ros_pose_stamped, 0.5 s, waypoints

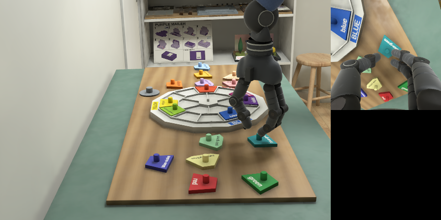R 481 109 66, 1 0 -100, -95 31 -1, 27, tips 0 -26 176, 15 24 178, -15 24 178. Base. Camera 265 1132 510, 38 -85 -36, -92 -39 -4
pose: {position: {x: 0.4814, y: 0.1093, z: 0.0664}, orientation: {x: -0.586, y: 0.810, z: -0.004, w: 0.004}}
gripper: {position: 0.0270}
thumb: {thumb_x: 0.0000, thumb_y: -0.0255, thumb_z: 0.1761}
index: {index_x: 0.0152, index_y: 0.0237, index_z: 0.1779}
middle: {middle_x: -0.0152, middle_y: 0.0242, middle_z: 0.1784}
base: {forward: 0.0000, left: 0.0000, turn_left: 0.000}

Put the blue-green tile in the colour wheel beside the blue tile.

pose: {position: {x: 0.4798, y: 0.1088, z: 0.0524}, orientation: {x: -0.586, y: 0.810, z: 0.001, w: 0.003}}
gripper: {position: 0.0170}
thumb: {thumb_x: 0.0000, thumb_y: -0.0215, thumb_z: 0.1771}
index: {index_x: 0.0152, index_y: 0.0187, index_z: 0.1779}
middle: {middle_x: -0.0152, middle_y: 0.0181, middle_z: 0.1784}
base: {forward: 0.0001, left: 0.0000, turn_left: 0.000}
